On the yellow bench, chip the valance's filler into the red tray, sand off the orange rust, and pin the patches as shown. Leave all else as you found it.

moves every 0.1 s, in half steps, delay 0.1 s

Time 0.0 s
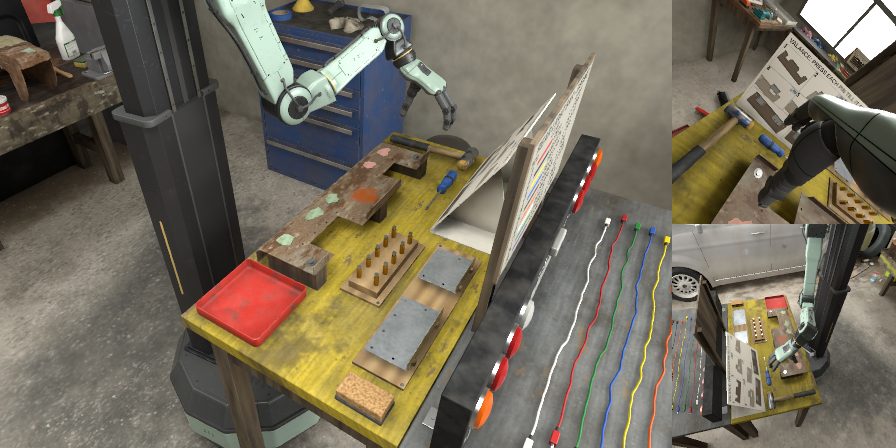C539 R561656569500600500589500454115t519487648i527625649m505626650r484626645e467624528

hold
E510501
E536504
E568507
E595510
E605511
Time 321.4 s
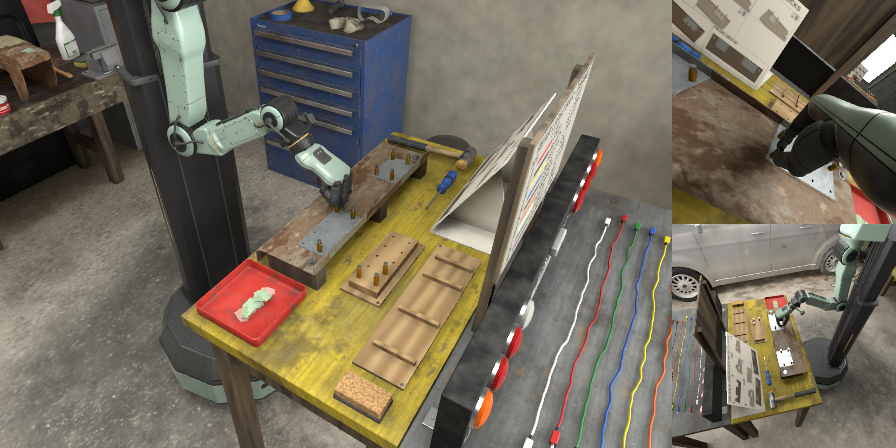C539 R497680500508600500583493445000t519542648i522566650m508554576r486552567e397659552

Rt500499500i500501500
R500498500i500501500
R500482500t500495500i499505500m500500501r500500501
R502466496t500494500i498508499m500500502r500498505
R515462478i499508500m500498508r501497508
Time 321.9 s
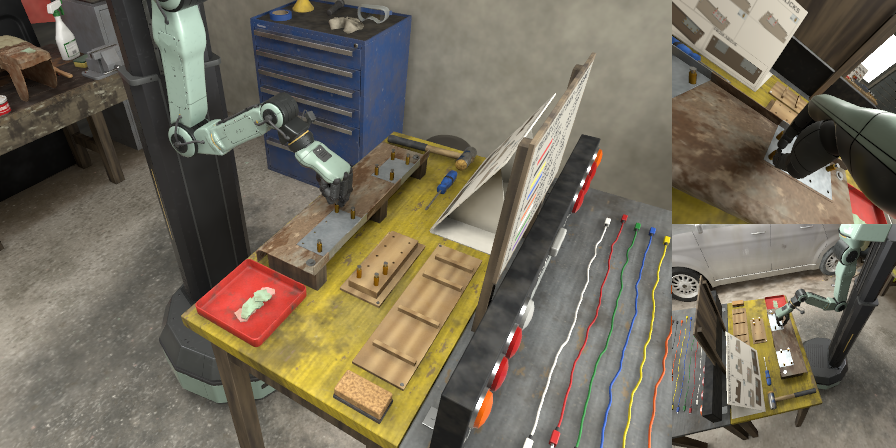C539 R497677499507600500583494445004t519539648i522570650m508554576r486552568e397660552

R527466455t500499500i499504500m500499505r501497508
R540480433499500503500m500499508r500499506
R545492419m500500508r500499505
R550498414498500501500t500502500i500498500
R550500414t501506499i501494499m500500501r500500499
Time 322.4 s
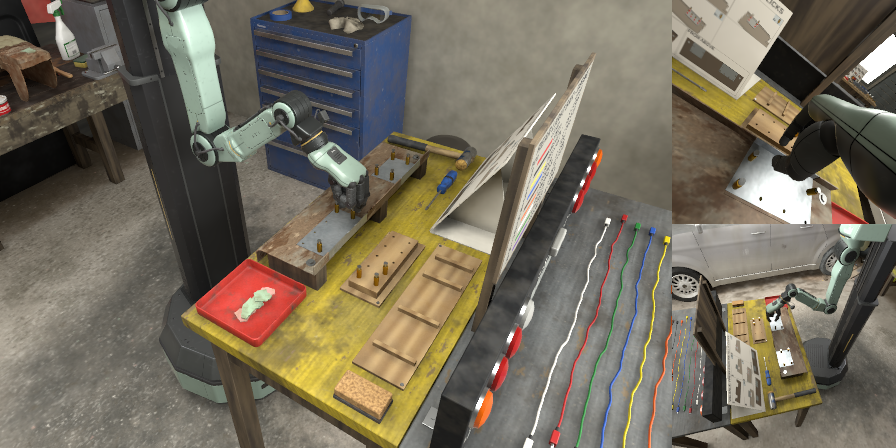C539 R506672483506600499583494445008t519536648i521576650m508552588r486549579e414661542

R550500414496500500500t500499500i500501500m500500501r500500501
R550500414t500503499i500497499m500500499r500500499
R551500416t500498501i500502501m500500501r500500502
R548508419496502500500t500500501i500499500r500500501
R533536442t501504499i501495499m500500498r500500498
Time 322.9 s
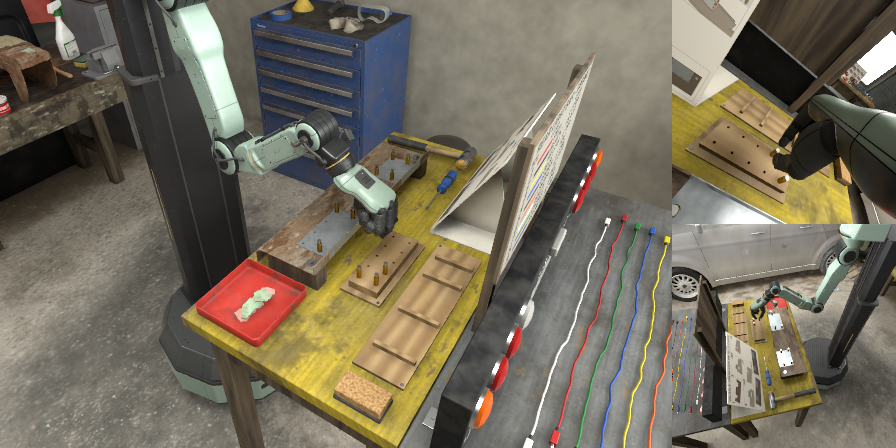C539 R520672459505600498583494445005t520539648i521573650m508552589r486548579e432657525

R518562467t500499500i500501500m500500501r500500501
R506562487r500500501
R500550500
R499540503
R499530503
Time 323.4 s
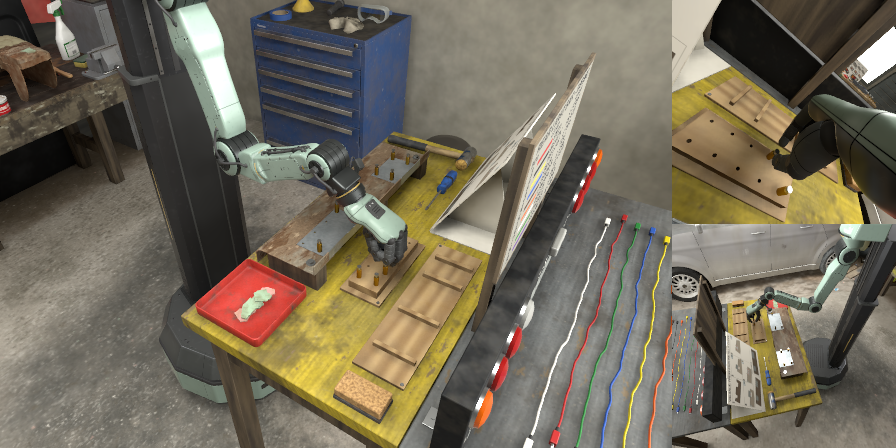C539 R524686452505600497583494445006t519538648i521574650m508552590r486548580e434656522

R499516503499500498500
hold
hold
R500500500
Rt500502500i500498500
Rt500504500i500497500
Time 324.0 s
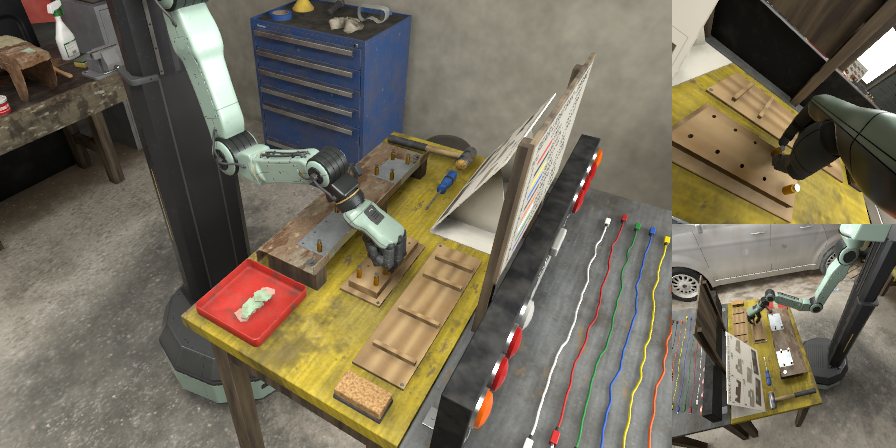C539 R524689452506600496583493445006t519538648i521574650m508552590r486548580e433657524

Ri500496500
Rt500503500i500496500
Rt500503500i500496500
Ri501496500
Rt500503500i500501500
